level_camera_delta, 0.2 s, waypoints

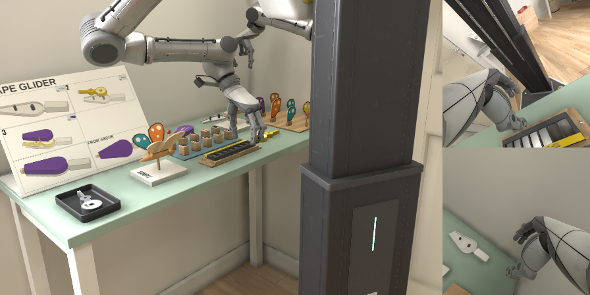R 71 265 1695, 0 100 0, -74 0 68, 62, tips 12 12 134, 25 90 135, 7 90 135, -11 44 71. L 51 390 1163, 0 100 0, -74 1 67, 58, tips 13 -14 134, 26 -88 136, 7 -88 135, -11 -43 71. Base. Camera 465, -1 34 94, 100 4 0

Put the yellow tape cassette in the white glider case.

R500500500500500500501t500500500i500500500m500501500r500499499 L520505553500513500499t500500500i500500500m500500500r500500500 B500500500
